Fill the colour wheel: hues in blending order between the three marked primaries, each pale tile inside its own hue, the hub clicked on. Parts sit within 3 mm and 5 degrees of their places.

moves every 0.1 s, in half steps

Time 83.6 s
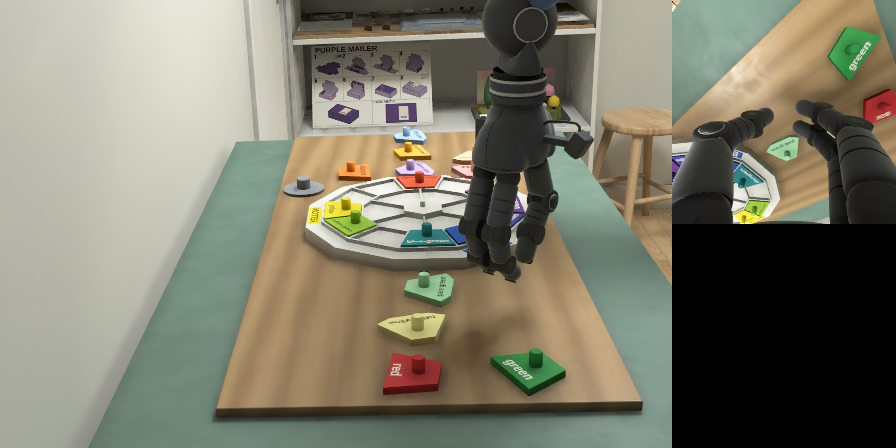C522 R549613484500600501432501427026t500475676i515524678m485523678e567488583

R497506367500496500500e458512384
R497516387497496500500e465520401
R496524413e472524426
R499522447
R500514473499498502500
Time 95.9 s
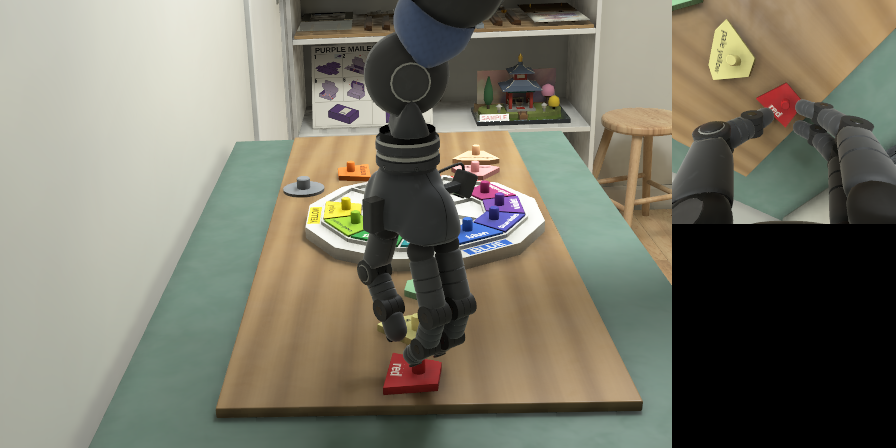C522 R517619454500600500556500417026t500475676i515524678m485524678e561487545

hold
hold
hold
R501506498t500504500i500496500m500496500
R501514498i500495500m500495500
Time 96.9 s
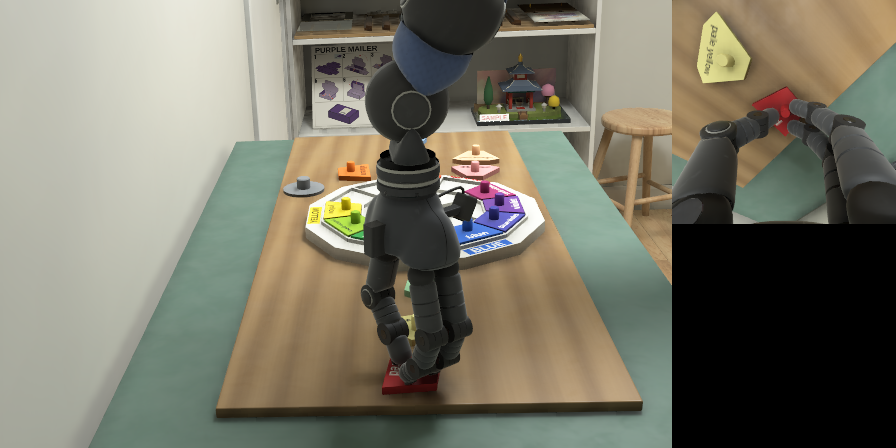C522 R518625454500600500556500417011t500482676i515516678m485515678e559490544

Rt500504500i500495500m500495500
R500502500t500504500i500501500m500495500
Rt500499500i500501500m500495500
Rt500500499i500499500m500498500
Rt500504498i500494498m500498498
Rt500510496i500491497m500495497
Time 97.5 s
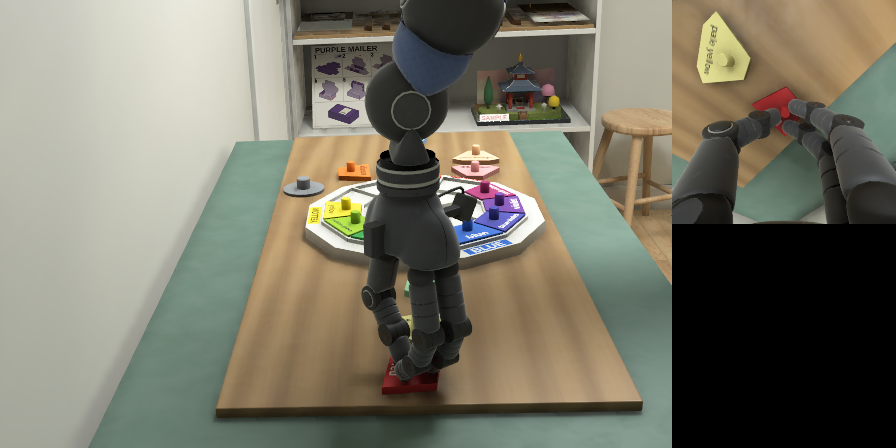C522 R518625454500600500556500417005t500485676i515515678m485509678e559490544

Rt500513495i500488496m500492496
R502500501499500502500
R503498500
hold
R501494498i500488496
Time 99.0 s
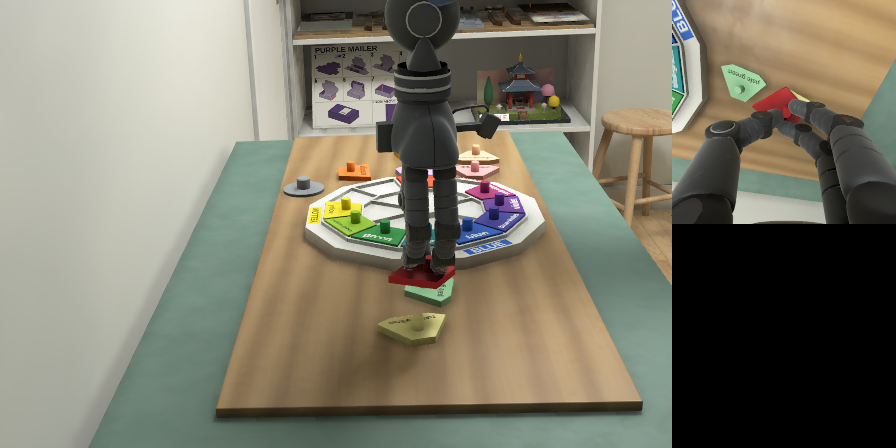C522 R524611489500600499509499400000t500488675i515515678m485502674e568483577

R529498631501556498500e540512625
R527498633501556498500e547512620
R527498633501556498500e554514617
R526498632501558498500e558516611
R526498632501558498500e565516608
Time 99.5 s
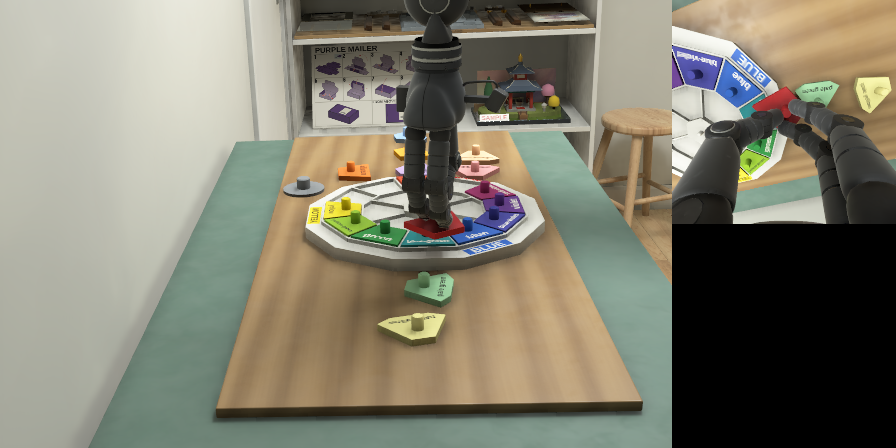C522 R530610521500600499462499407000t500488675i515515678m485502674e583486611

R526498632501556498500e570518605
R527498630503556500500e572520599
R527498630503556500500e577520595
R526498632501556498500e583520590
R527498630501556498500e585522584
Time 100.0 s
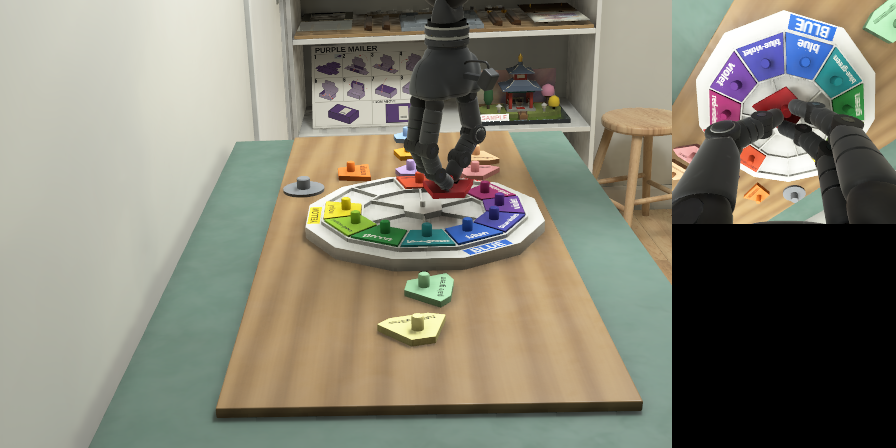C522 R538611561500600499418499443000t500488675i515515678m485502674e604491638

R527498628503556500500e586526579
R523498622503552500500e581526568
R520502606503544500500e569524555
R516506581503536500500e551522542
R509506546503522500500e527516524
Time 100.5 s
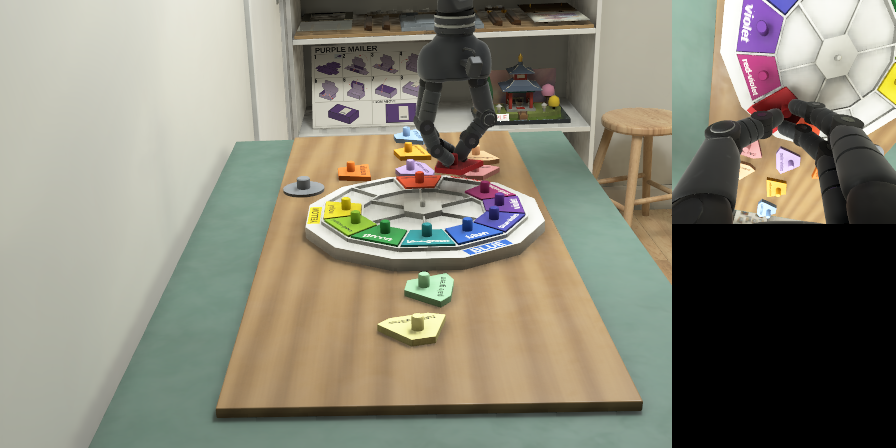C522 R544612589500600499402499481000t500488675i515515678m485502674e624497655

R505504521503510500500e512510511
R502502504
R501502498t500509497i500486495
hold
R501498498
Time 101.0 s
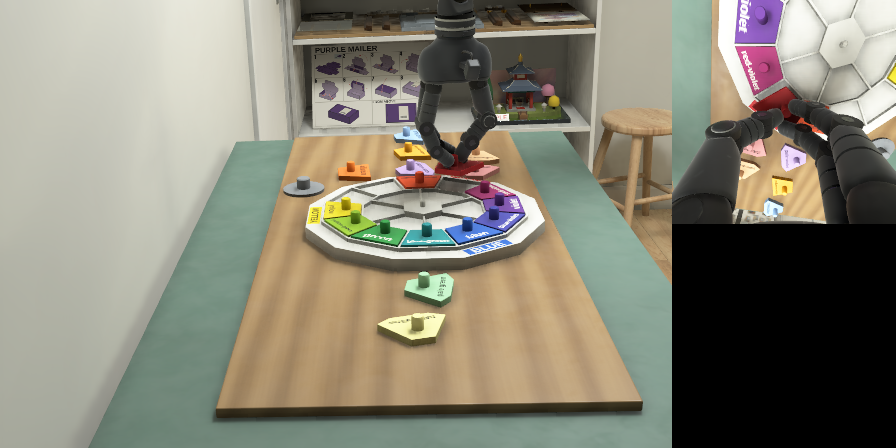C522 R544613590500600500401500483000t500488676i515515678m485502674e625498656

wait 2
Rt500510496i500485494m500498500
hold
R501498496
R499498494
R499496494
hold
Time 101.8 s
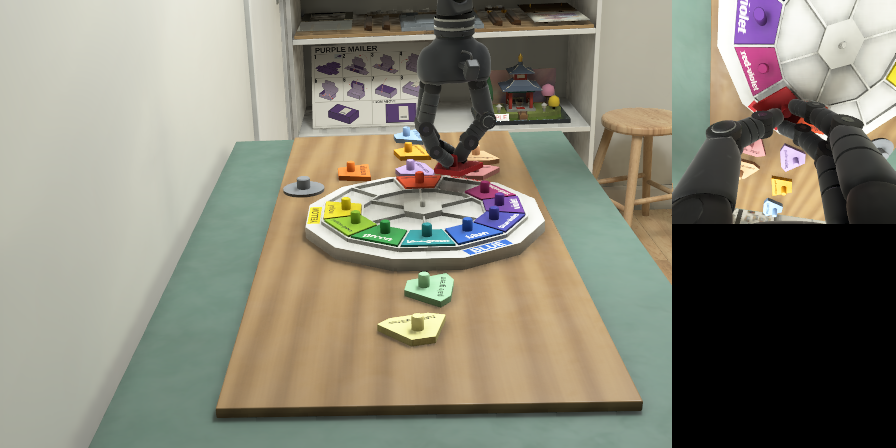C522 R544613590500600500401500483000t500488676i515515678m485502675e625498656

hold
hold
R504504495
R506512492
R506516492
R504514495
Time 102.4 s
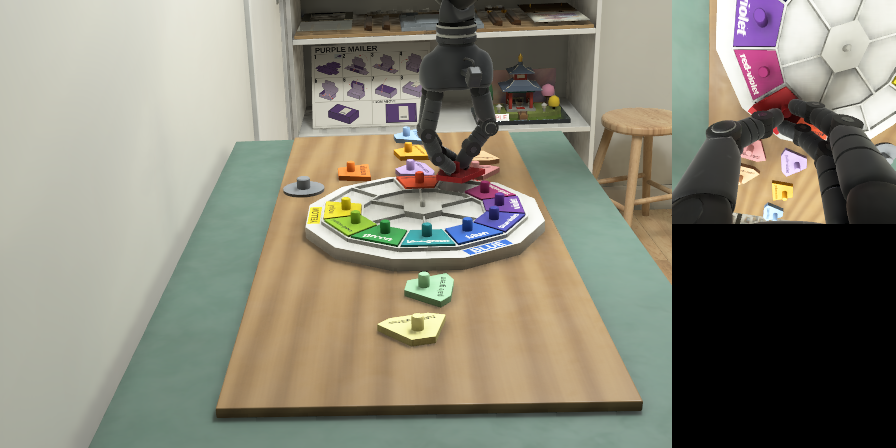C522 R544616589500600500401500483000t500488676i515515678m485502675e624500656

R501510498
R501504498
hold
R502498497
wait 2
R501502498500498500500
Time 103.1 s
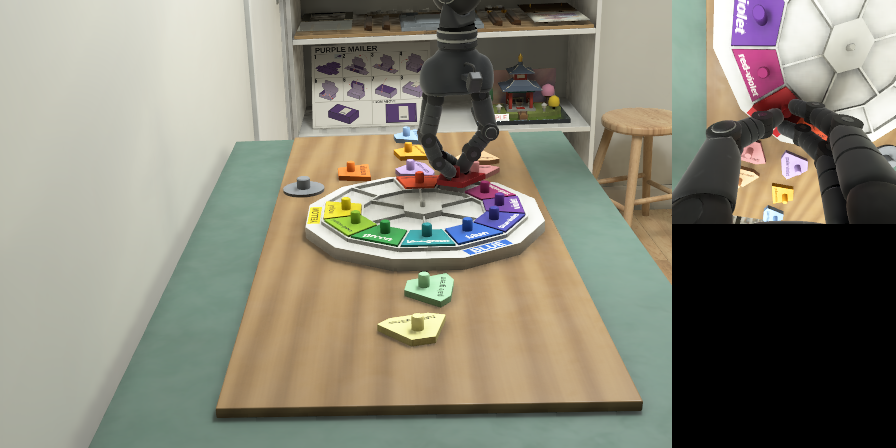C522 R544617589500600500401500483000t500488676i515515678m485502675e624501656

R501506498
R501510498
R501510498
R501510498
R500506497
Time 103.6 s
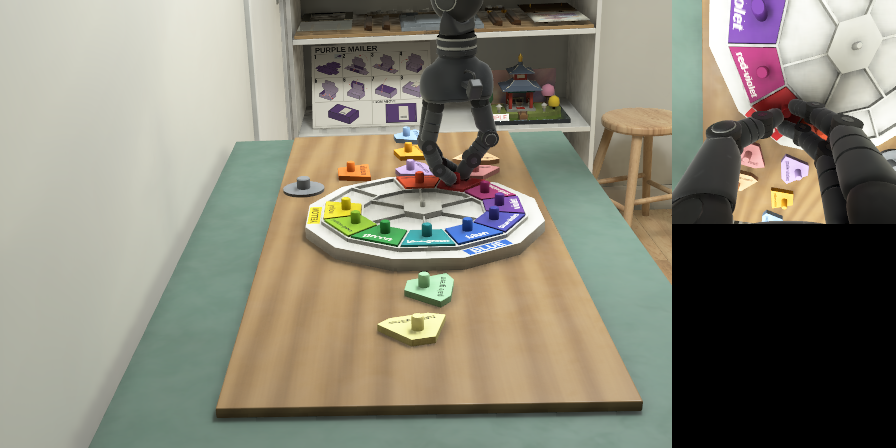C522 R545620589500600500402500482000t500488676i515515678m485502675e623503657

R500502497
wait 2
Rt500505498i500492497m500499499
R501498498t500501500i500499500m500499500
Rt500498500i500502500m500502500
R501496496t500497500i500503500m500503500
R501494496t500496500i500504500m500505500e501496498
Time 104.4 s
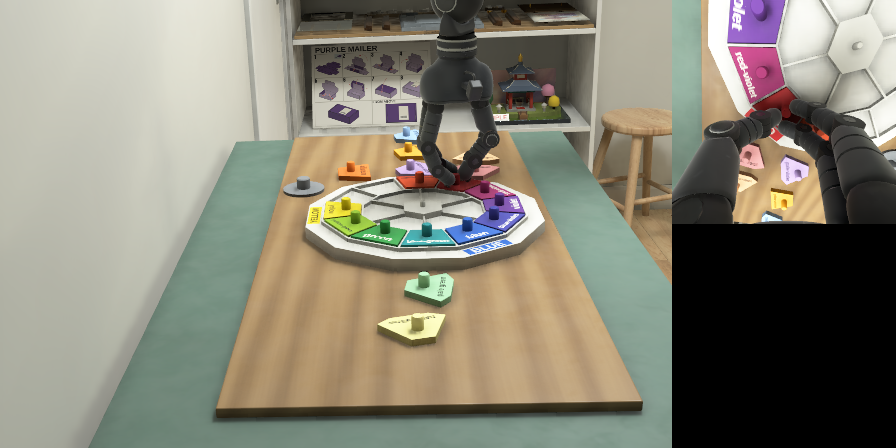C522 R544620589500600500402500482003t500485676i515517678m485504675e623503657

R501492498t500492500i500508500m500513502e503494500
R501482498t500490500i500508500m500517502e506496502
R501472498t500492500i500505500m500515502e509492501
R500466500m500510502e513488499
R499466509e514488501
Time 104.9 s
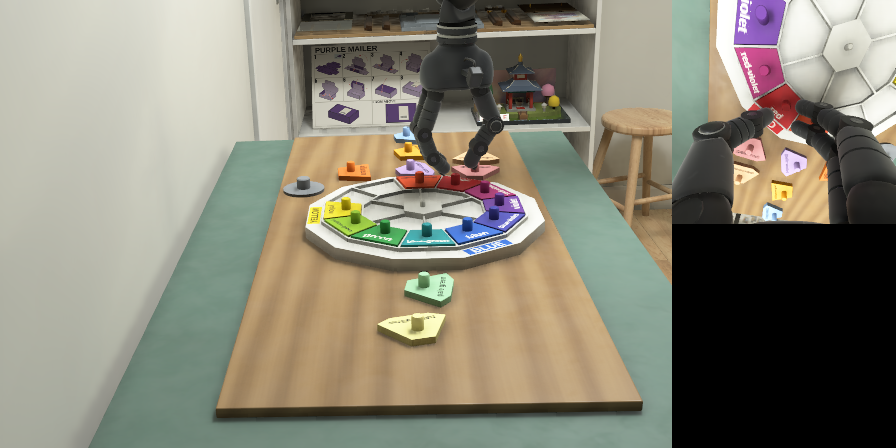C522 R544615590500600500402500482025t500475676i515524678m485522678e625499656

R491476536500498500500m500503501e521496508
R484488567
R476498598500498500500
R471498619500496500500
R470498631500496500500e529516518
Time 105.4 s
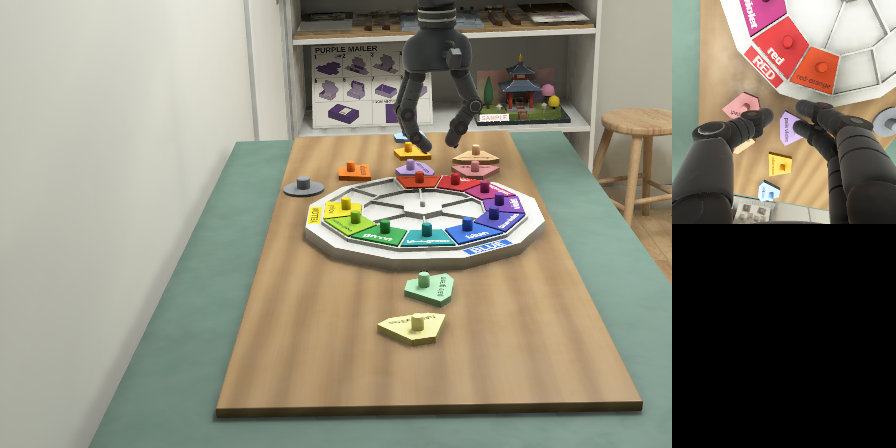C522 R538613614500600499402500479027t500475676i515524678m485524678e632502661

R469498633503496500500e521510512
R467498629504496501500e510512510
R468504623503496502500e503516510
R474516605502496501500e497518508
R480526582
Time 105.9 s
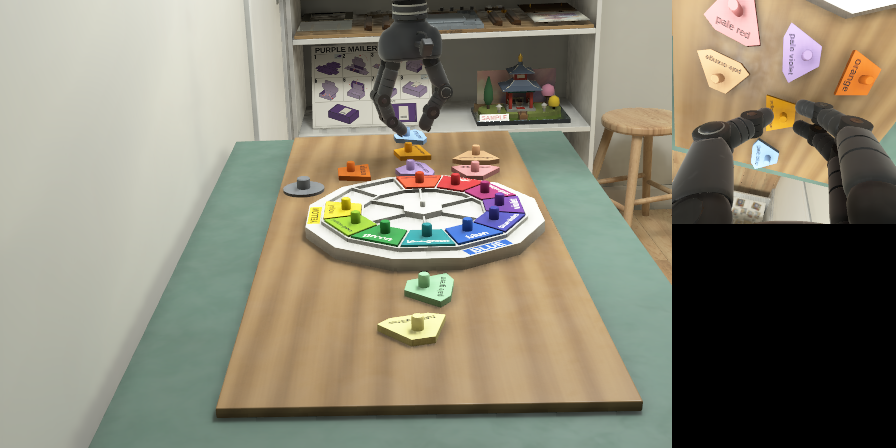C522 R531615643500600498403500476027t500475676i515524678m485524678e636504663

R488522548
R494512523
R498504506
hold
hold
R501498496
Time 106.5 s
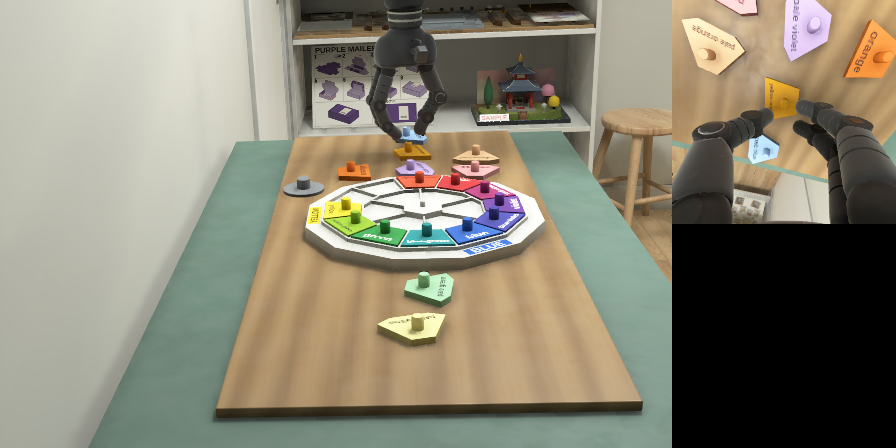C522 R529619651500600499403500476027t500475676i515524678m485524678e635507664

hold
hold
R502504497t500504500i500495500m500496500
R502512497502498501500m500495500
R502520497t500504500i500494500m500495500
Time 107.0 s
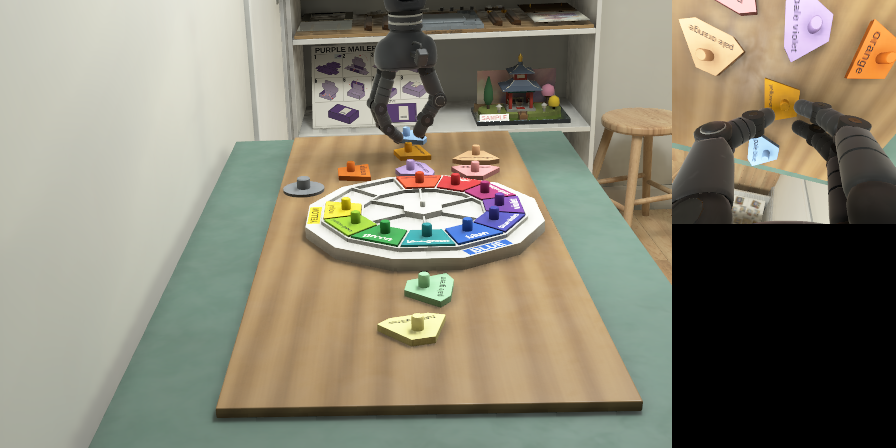C522 R529620651500600499403500476023t500476676i515522678m485522678e635508664

R502522497t500504500i500494500m500495500
R502518497t500504500i500494500m500495500
R501512498t500504500i500494500m500495500
Rt500504500i500494500m500495500
Rt500504500i500494500m500495500
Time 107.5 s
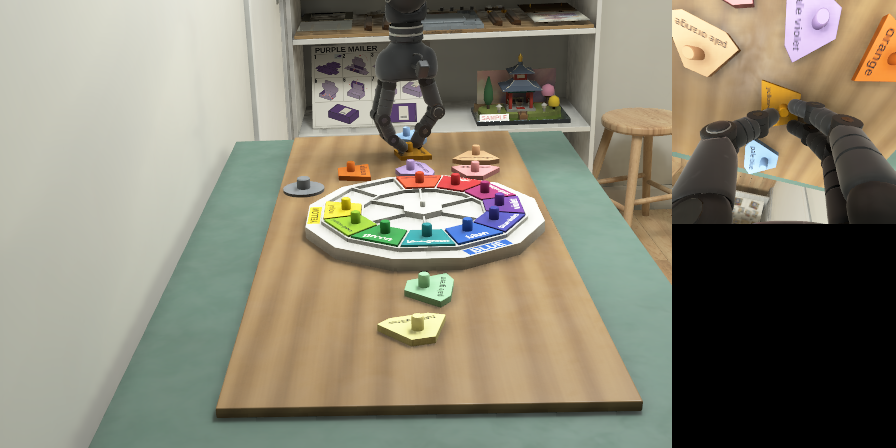C522 R529625651500600500403500475009t500483676i515514678m485514678e634510665

Rt500499500i500499500m500495500
Rt500499500i500500499m500494500
Rt500503499i500496499m500498499
Rt500508497i500492497m500496497
Rt500513495i500488496m500494496
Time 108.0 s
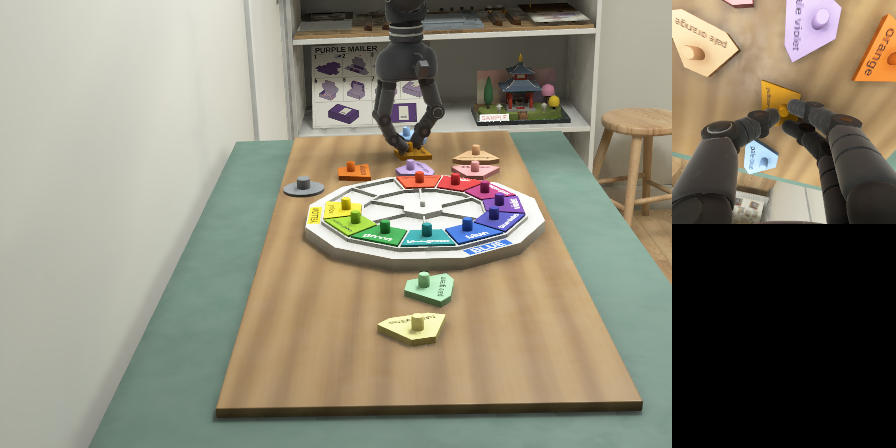C522 R529625651500600500403499475004t500484676i515513678m485508677e634510665

Rt500514494i500487495m500493496
R502500497t500513495m500495498
R502498497
Rt500511495
R501494498
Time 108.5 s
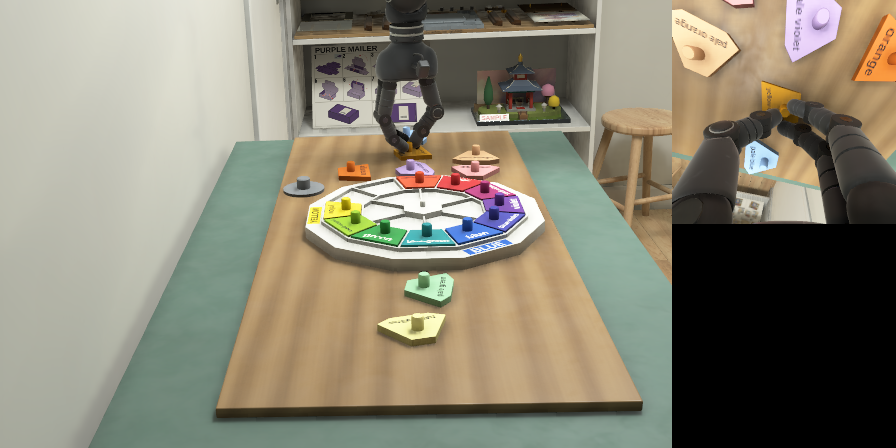C522 R529625651499600500403499475000t500486676i515513678m485502674e634510665

R502484497e495490494
R501468496
R499442492503496500500
R496426485501490498500
R490438463501470498500
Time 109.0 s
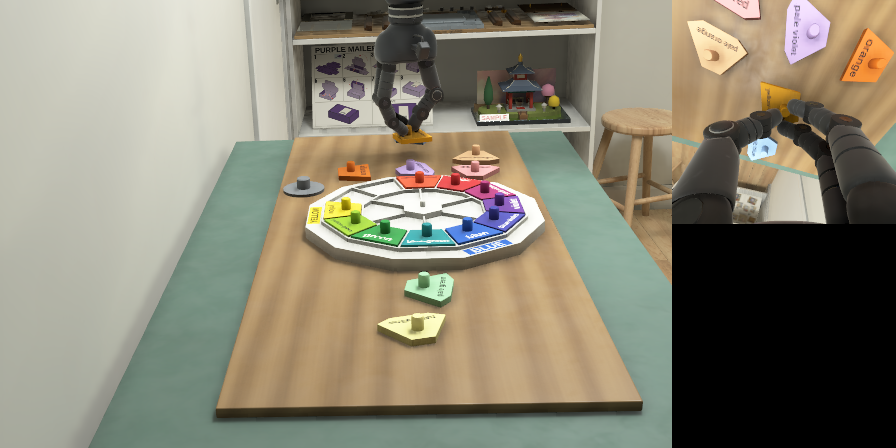C522 R529615649500600500404500472000t500486675i515513679m485502674e635504663

R483462438500448500500e473470476
R474484420501432498500e461472469
R471492410501422498500e451476465
R470498405500418500500e449480465
R470496405500418500500e450478464
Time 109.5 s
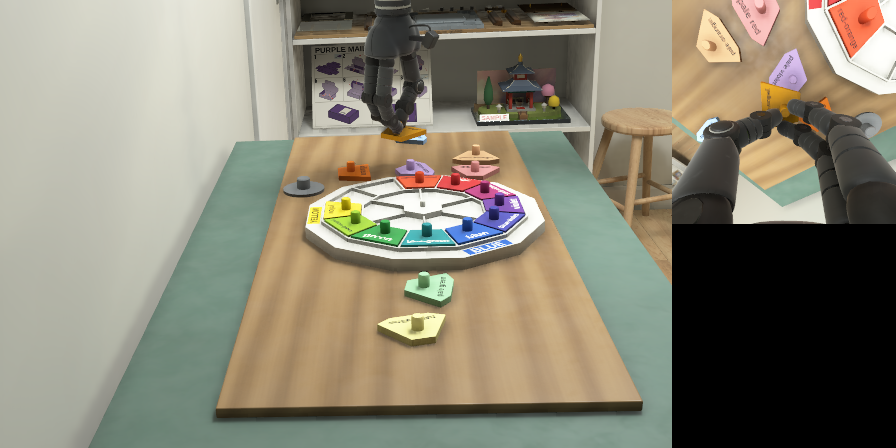C522 R522610629500600501439501421000t500486675i515513679m485502674e625496655

R471496407500418500500t500510496i500486494e449480461
R469498406498418499500e449482458
R470498405498418499500e448482455
R470498405500418500500e448480453
R472496406500418500500e449480451
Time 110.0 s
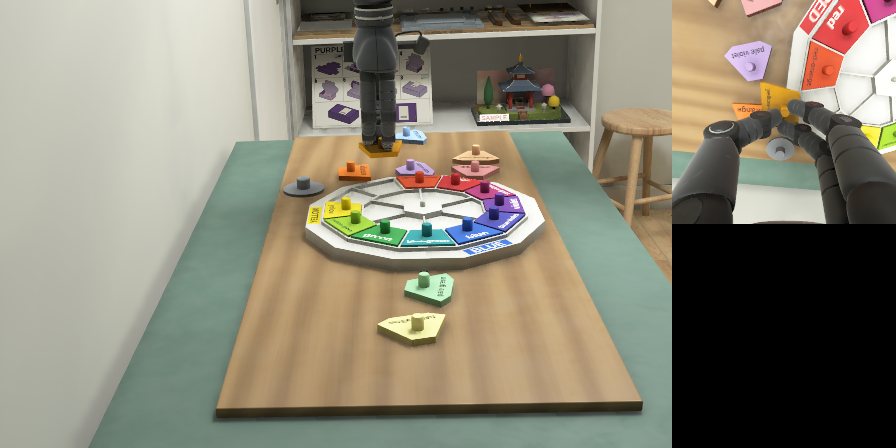C522 R514611605500600501510501401000t500486676i515513678m485502674e611489642

R472496406500418500500e449480448
R471498407498420499500e450482447
R471500413498424499500e453484446
R477504426499434502500e461490455
R483506441499448502500
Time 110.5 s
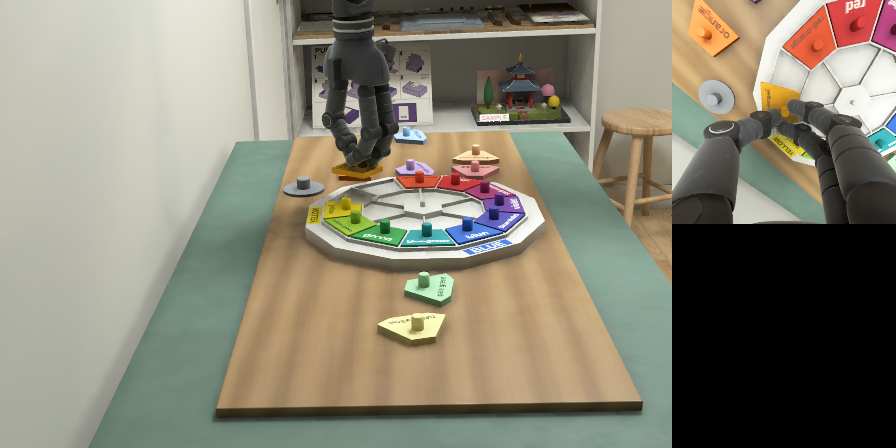C522 R506611582500600501573500431000t500486676i515513678m485502674e598483627

R491506464499468502500
R494504481499486502500
R499502492500496500500
R501502496
hold
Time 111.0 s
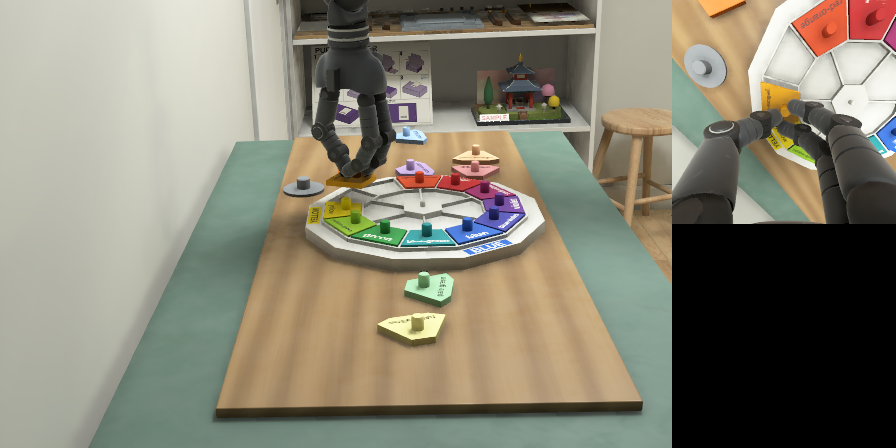C522 R505613577500600501582500443000t500486676i515513678m485502674e595483623

R501498498499500502500
hold
hold
hold
hold
R503504500
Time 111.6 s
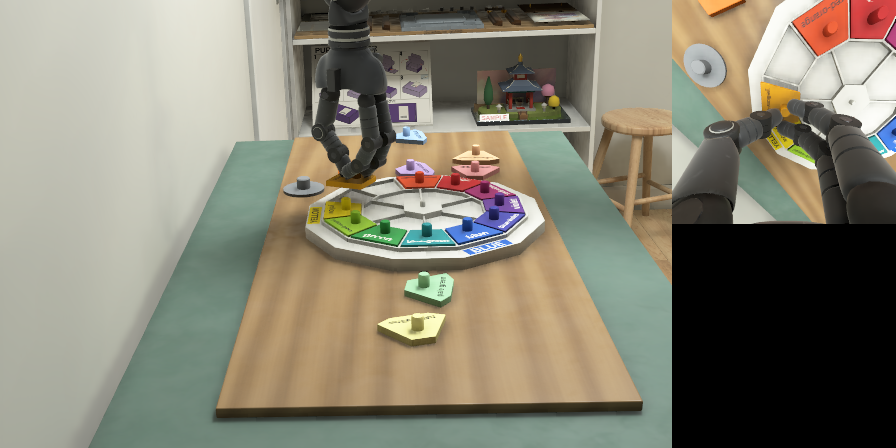C522 R505613577500600500582500443000t500486676i515513678m485502674e596484624

R503512502500502500500e491526513
R502516501e489536519
R500514500e490536517
R501508498e491524509
R502504497e492514504
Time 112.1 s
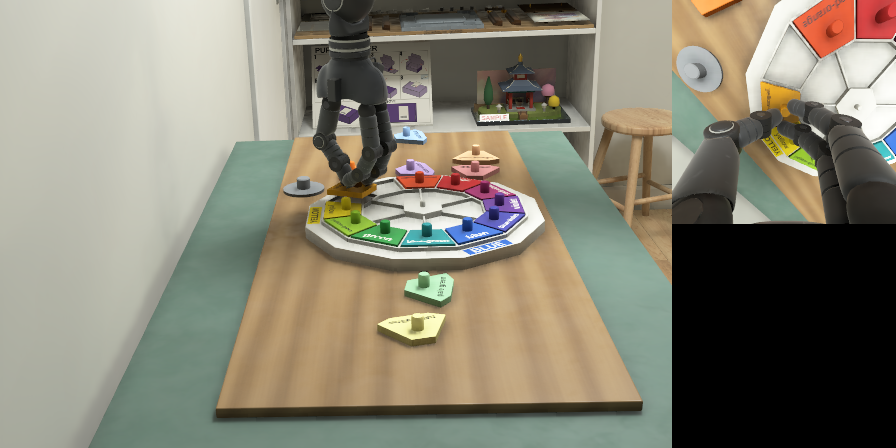C522 R505617578500600500582500443000t500486676i515513678m485502674e594489628

Rt500509496i500485494e493506500
hold
hold
R500502497
R499506494
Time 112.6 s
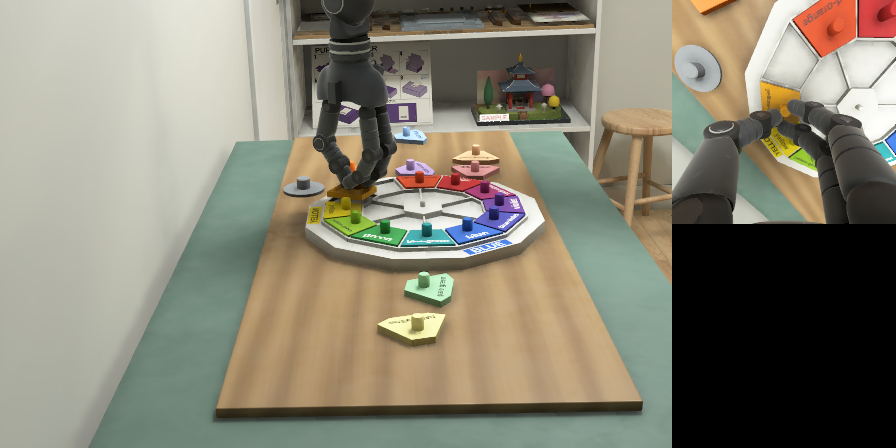C522 R505618577500600500582500443000t500486676i515513678m485502674e594490628

R501510496
R501510496
R501510498
R501508498
hold
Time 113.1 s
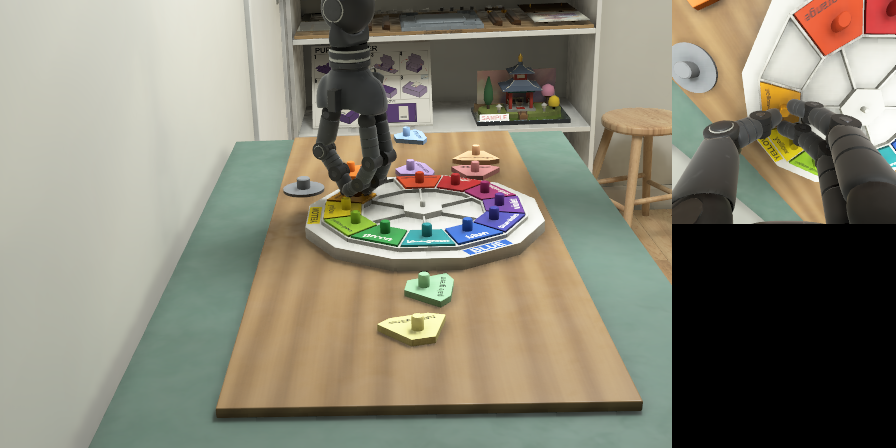C522 R505621577500600500582500443000t500486676i515513678m485502674e593492628

R502502497
hold
hold
R501500498t500505498i500493497
R501498498t500501500i500500501
Rt500499500i500502500m500502500
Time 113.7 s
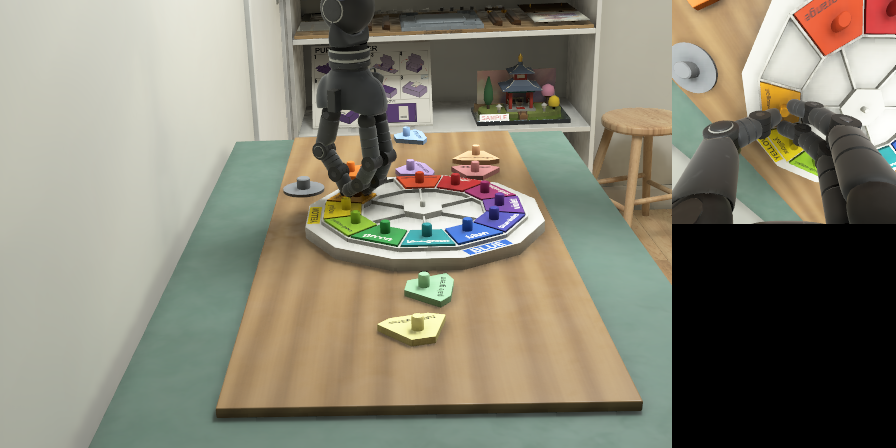C522 R505621577500600500582500443000t500485676i515513678m485501674e593492628

R502496497t500497500i500503500m500503500
R502494497t500496499i500504499m500505500
R502490497t500492500i500509500m500514502
R500482497t500492500i500509500m500516503
R500476497t500495500i500507500m500515503
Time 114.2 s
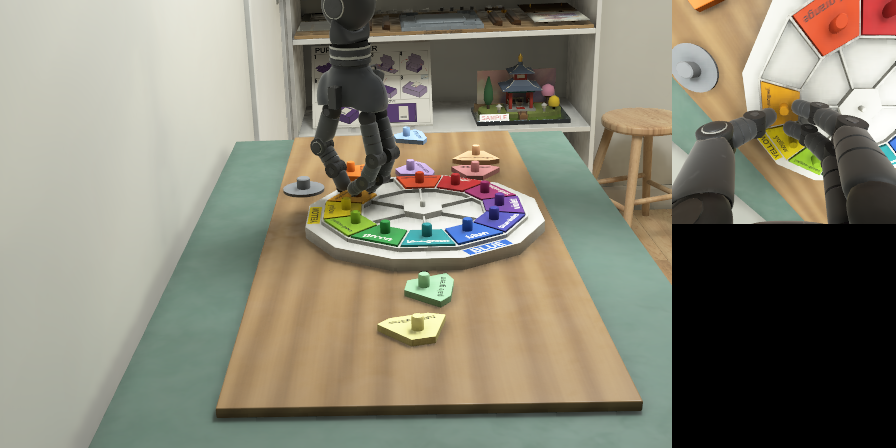C522 R505619577500600500582500443017t500477676i515521678m485513675e594491628

R500468500t500498500i500503500m500510502
R503464507
R499474532501498498500m500503501
R498488560e517498514
R495498593500496500500t500500501
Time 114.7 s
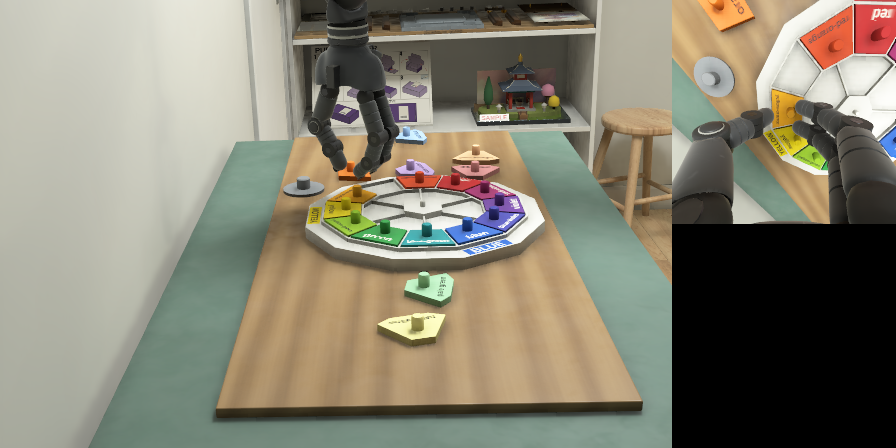C522 R504613584500600500582500443026t500475676i515524678m485523678e597488630

R493496616502494501500e528532550
R493500626502494501500e526542553
R494506621500496500500e521532540
R495514600503496500500
R496522574503496500500
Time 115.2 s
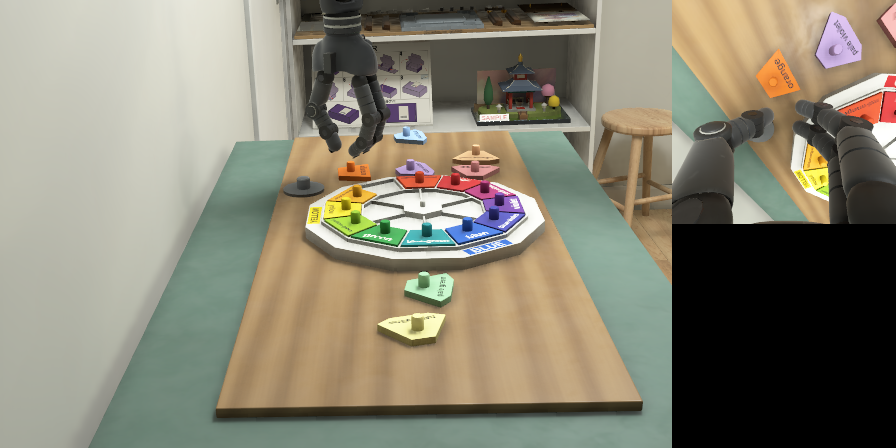C522 R502615615500600499585500447026t500475677i515524678m485523678e604494640

R498520543
R501512523
R501504506
R500502500
hold
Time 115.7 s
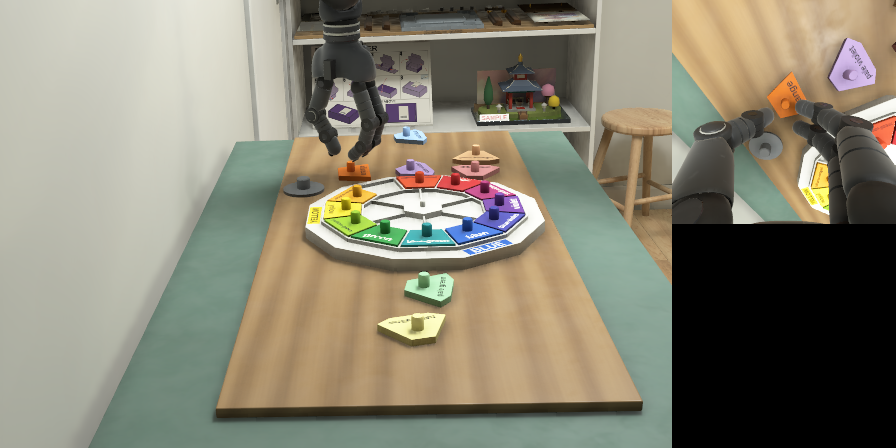C522 R502619622500600500586500448026t500475677i515524678m485523678e605497642

hold
hold
R501504496t500506500i500495500m500496500
R501514496e496528512
R501524498t500506500i500495500m500496500e495544521
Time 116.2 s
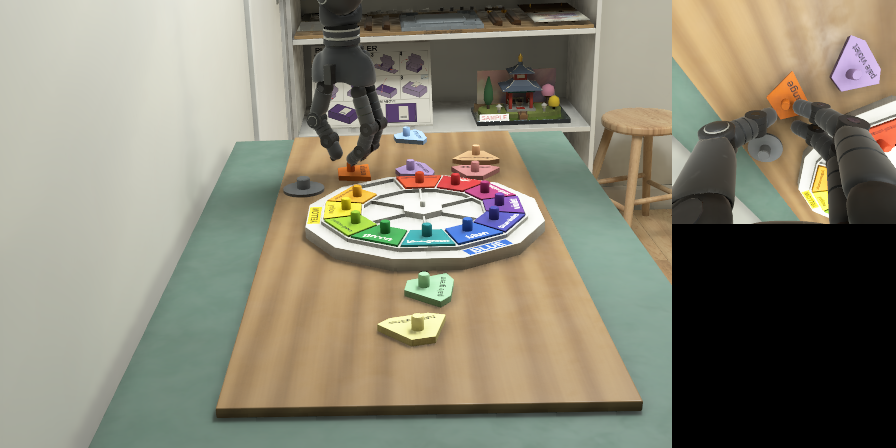C522 R502621622500600500586500448018t500480677i515520678m485520678e604499643

R500526500t500506500i500495500m500496500e494540518
R501522498t500506500i500495500m500496500
R501512496t500506500i500495500m500496500
R501504496t500506500i500495500m500496500
Rt500501500i500500499m500496501
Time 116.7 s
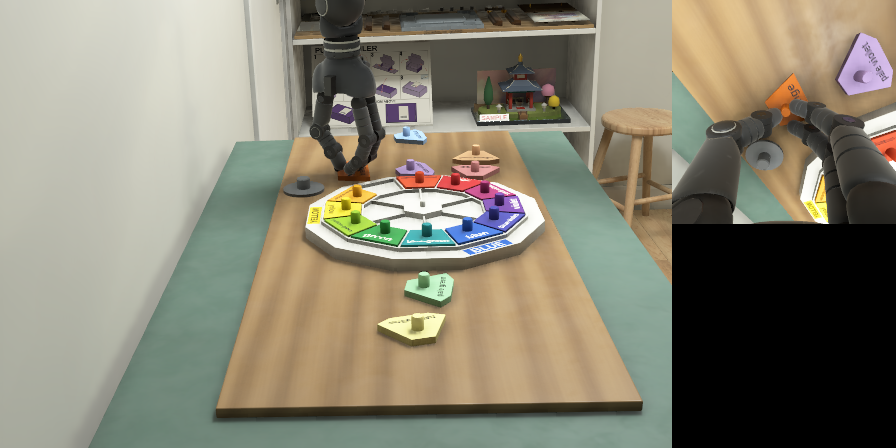C522 R502625622500600501586500448006t500486677i515516679m485515678e603504645

Ri500500499m500496500
Rm500495500
Rm500494500
R502502497500500500500
Rt500503499i500497499m500499499
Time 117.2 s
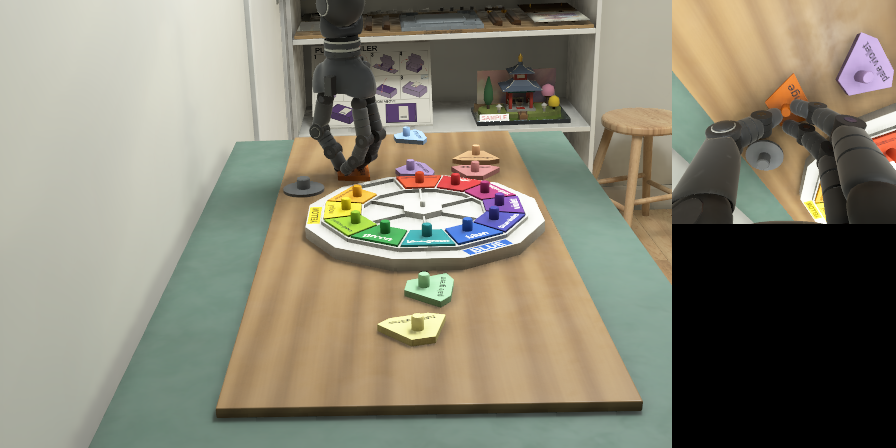C522 R502625622500600501586501448004t500486677i515517678m485508678e604504646

Rt500509497i500494498m500498498
Rt500513494i500490496m500495496
R502500497t500513494i500489496m500493496
R502498497
R502494497m500496499
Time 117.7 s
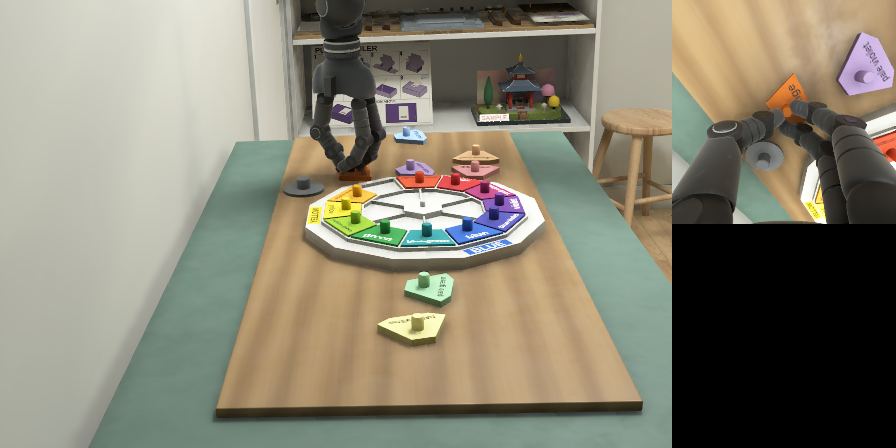C522 R502625622500600501586500448000t500489676i515517678m485503674e604504645

R502484497
R501470496500498500500i500488496
R503444492500492500500
R507428487500484500500
R512436477500466500500e512460484
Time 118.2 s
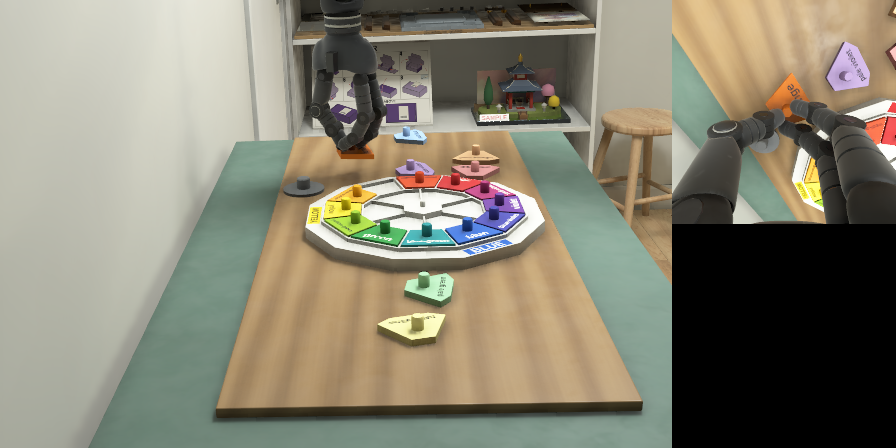C522 R503614621500600500590500456000t500490675i515517678m485503675e606499644

R517460463500446500500e508462481
R520480455501430498500
R522490452501422498500
R523498450500420500500
R525498451500420500500e504502505
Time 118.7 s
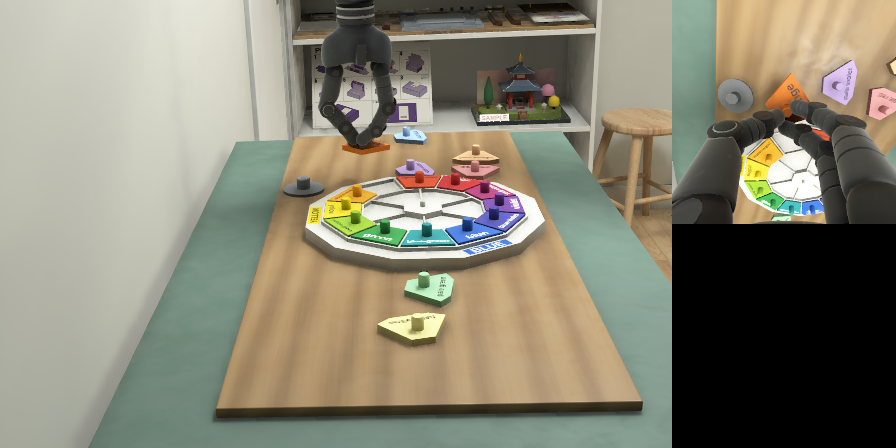C522 R507610610500600501599500515000t500490675i515517678m485503675e609490640

R525496451500420500500e501506506
R525498449500420497500
R523496448501422498500
R523498448500420500500
R525498451498422499500e498510506
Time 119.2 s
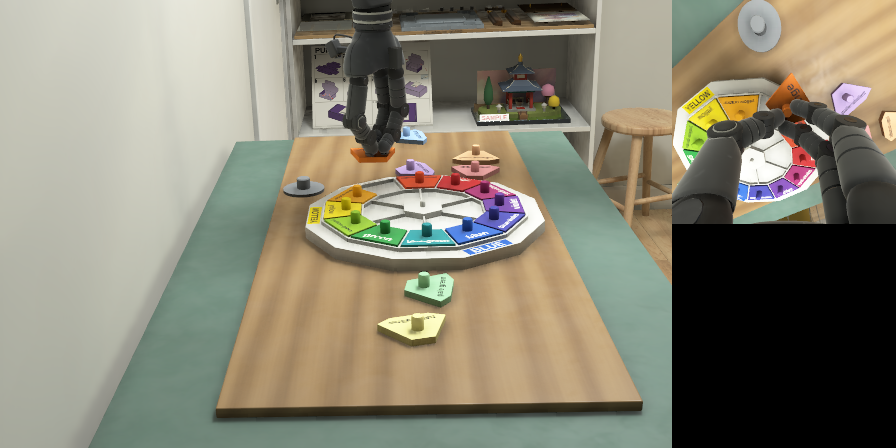C522 R514610597499600501563500577000t500490675i515517678m485503675e609486638

R523498455498426499500e497512508
R518504461500438500500
R513508468500452500500
R510506480500470500500
R505504489500484500500
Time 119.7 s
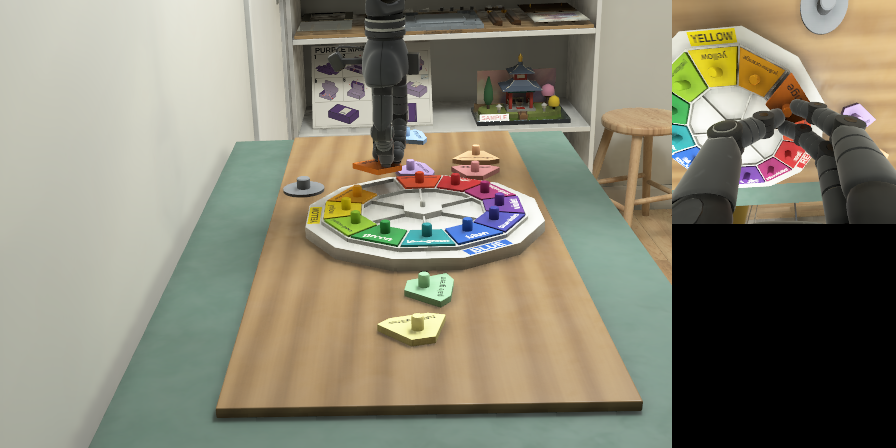C522 R518612588499600501516500599000t500490675i515517678m485503675e608486638

R504502495
R502502497
hold
hold
hold
R501504496500504500500
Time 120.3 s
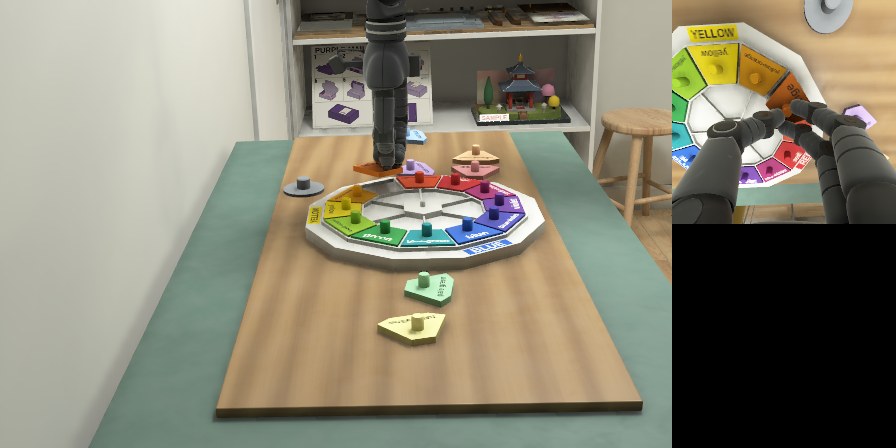C522 R518613588499600500515500599000t500490675i515517678m485503675e608487638

R502512494500506500500
R502516494t500510496i500487495
R501514496500502500500
R501510496
R502504497
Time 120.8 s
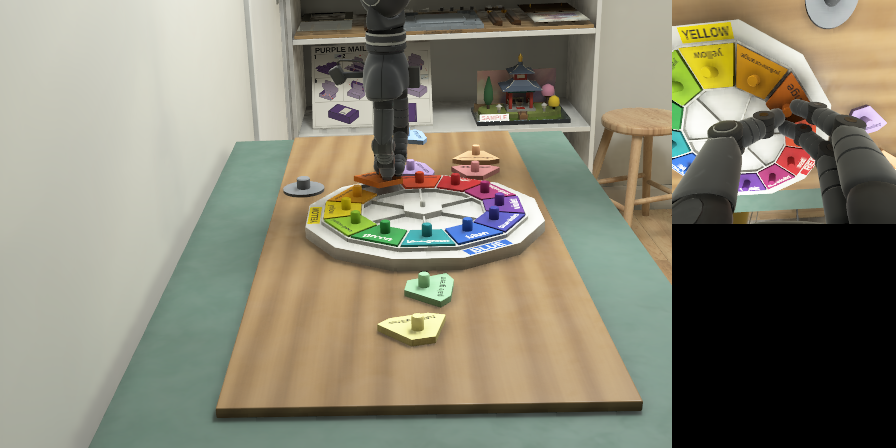C522 R518617587500600500518500598000t500490676i515517678m485503675e607489639

R501500498
R501498498
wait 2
R501500498
R501504498
R502510497
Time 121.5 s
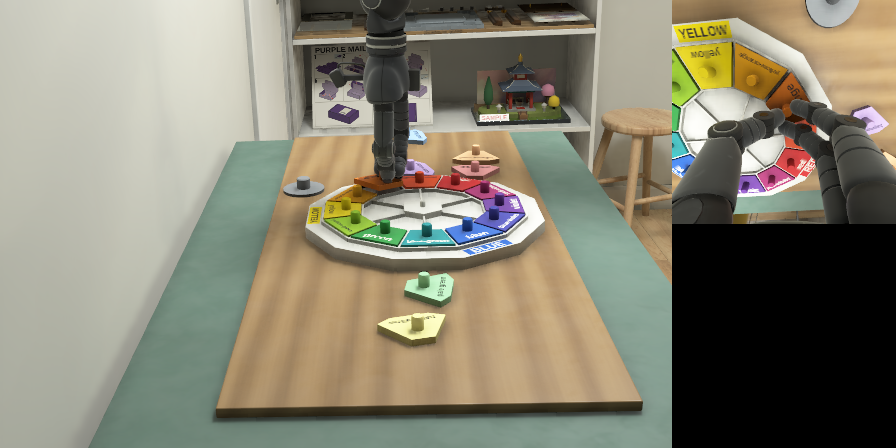C522 R518618588500600500518500598000t500490676i515517678m485503675e606490639

R502512497
R501510498
R501508498
hold
hold
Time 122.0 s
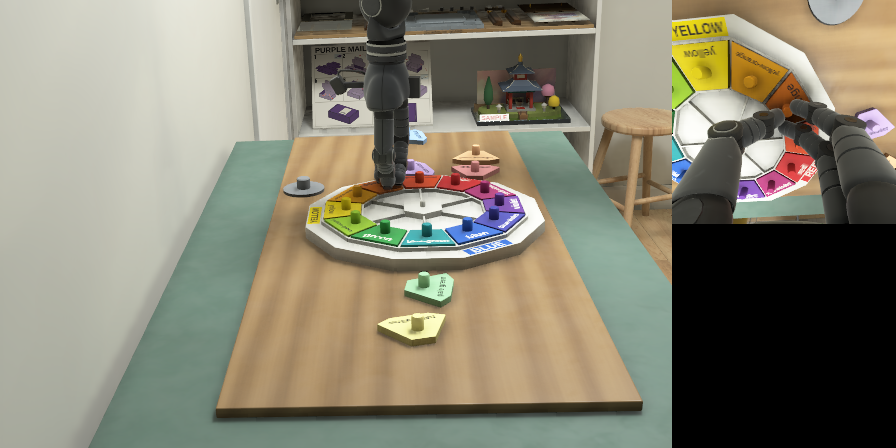C522 R518621588500600500518500598000t500490676i515517678m485503675e605492639

hold
Rt500507497i500490496m500498499
R501496498t500502499i500496499m500499500
Rt500499500i500501500m500501500
R502494497t500498500i500502500m500502500
R502492497t500497500i500503500m500504500
R500490497t500496500i500504500m500505500
R500484497t500488500i500510500m500516502
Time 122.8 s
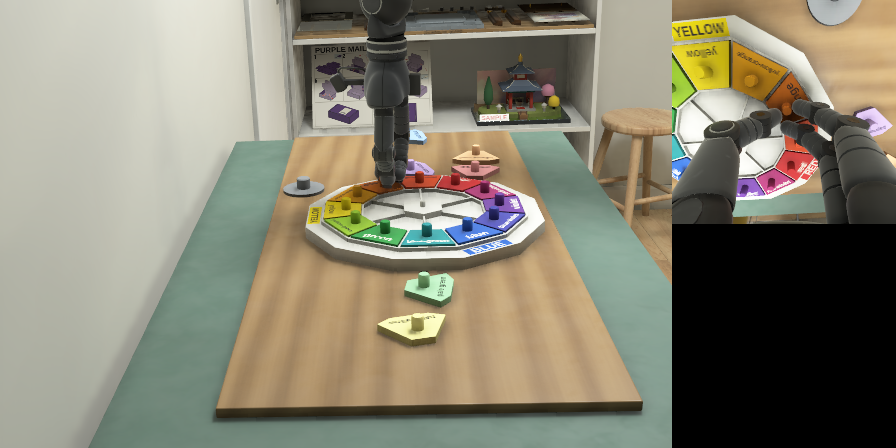C522 R518619588500600500518500598006t500485676i515521678m485507675e606491639

R501476498i500507500m500516502
R503468500i500503500m500513502
R506464502i500498500m500507501e514480495
R518474516500498500500m500503501e523486506
R533486536m500502501
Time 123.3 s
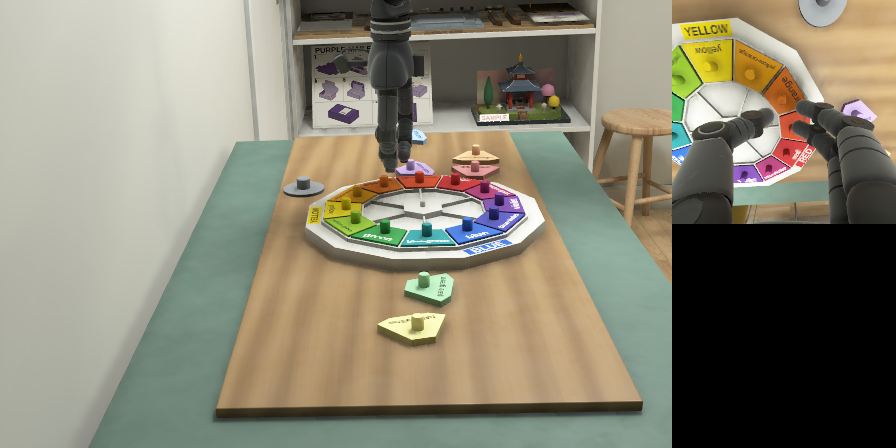C522 R521613590500600500517500599026t500475676i515524678m485522677e610487639

R555496564500498500500
R570498585500496500500
R580498594e592510557
R583496594501496498500e594508551
R583494594e597514550
